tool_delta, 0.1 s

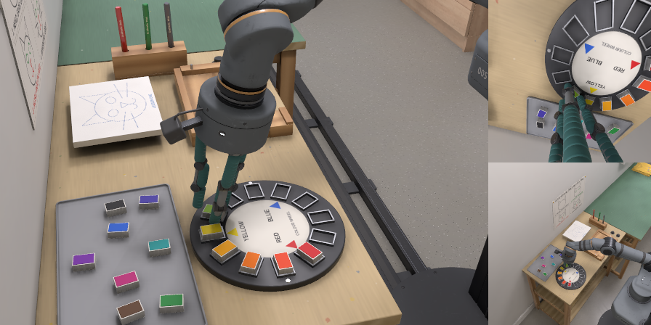R -48 548 645, -20 98 6, 93 21 -29, 30. Camera 1321, 0 59 81, 100 0 0

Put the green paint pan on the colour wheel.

R500499493500500500509
